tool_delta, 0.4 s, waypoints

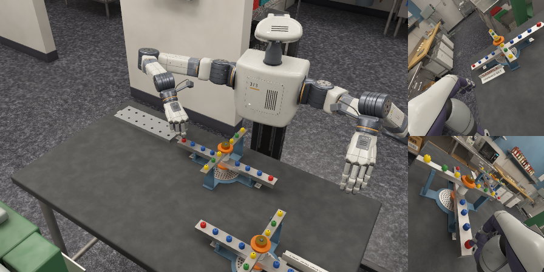R -69 886 1147, 8 98 -16, 44 -18 -88, 0, tips 21 44 81, 18 47 124, 6 44 74, -10 40 66, -22 39 60. L 442 759 797, 0 100 0, 41 0 91, 96, tips 15 12 123, 21 -106 124, 4 -106 125, -13 -107 122, -28 -104 102. Base. Camera 971, 1 61 79, 100 -2 0

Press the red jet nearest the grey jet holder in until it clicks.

R498491528501500500500t500500500i499500500m500500500r500500500l500500500 L498504501500500500500 B500500500
